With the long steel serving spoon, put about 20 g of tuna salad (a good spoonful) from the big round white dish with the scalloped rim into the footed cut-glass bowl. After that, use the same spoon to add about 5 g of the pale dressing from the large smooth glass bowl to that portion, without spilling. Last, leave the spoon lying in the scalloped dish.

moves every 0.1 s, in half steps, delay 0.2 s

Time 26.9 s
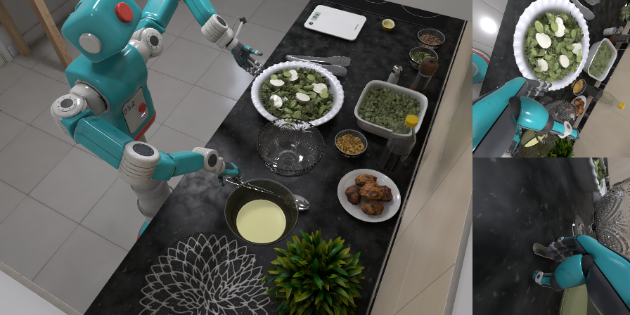C554 R483750407498598478582514555031t510511582i514551583m503551583r492551580l481552573e434682378 L510692474584507446492403476064t510508581i514431582m503430583r492430580l481431568e446658525

R496508501
R496506499
R496498499
hold
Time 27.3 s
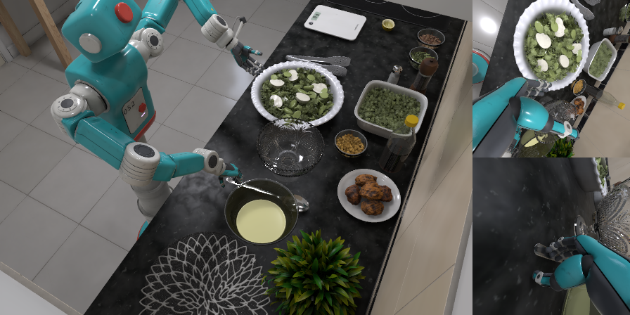C554 R483751407499598478582513555030t510511582i514550582m503551583r492551580l481552573e434683379 L510692474584507446492403476064t510508581i514431582m503430583r492430580l481431568e446658525

hold
hold
hold
hold
hold
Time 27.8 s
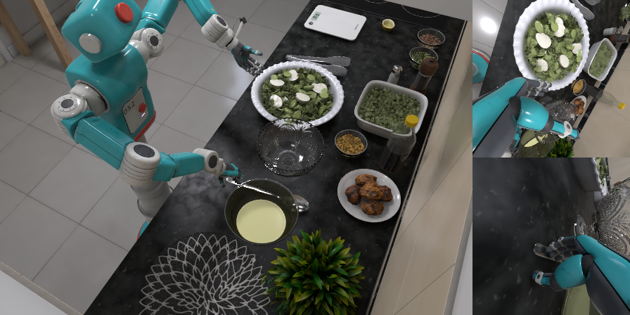C554 R483751407498598478582514555031t510511582i514551583m503551583r492551580l481552573e434683379 L510692474584507446492403476064t510508581i514431582m503430583r492430580l481431568e446658525

R494500499i499501500
hold
R492500502
R487502507
R481502515
R472500523i501500501
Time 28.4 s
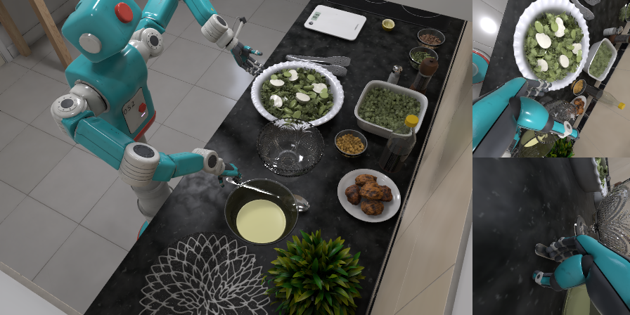C554 R483751407498598478582513555031t510510582i513552583m503551583r492551580l481552573e434683379 L510692474584507446492403476064t510508581i514431582m503430583r492430580l481431568e446658525

R464502529
R456502531500498500500
R449502528
R445502527i502500500
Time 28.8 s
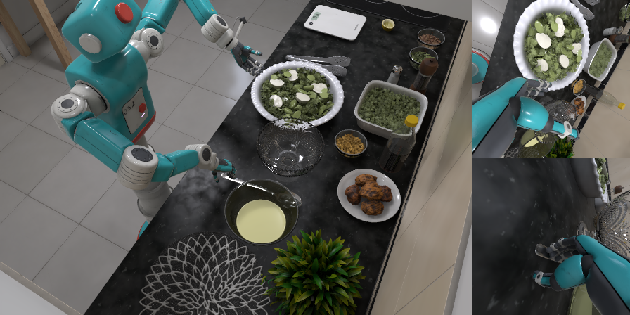C554 R478751412499598478582513555031t510510582i513551583m503551583r492551580l481552573e433684377 L510692474584507446492403476064t510508581i514431582m503430583r492430580l481431568e446658525

R440502526
R439502522
R439500520
R441500520i499500500
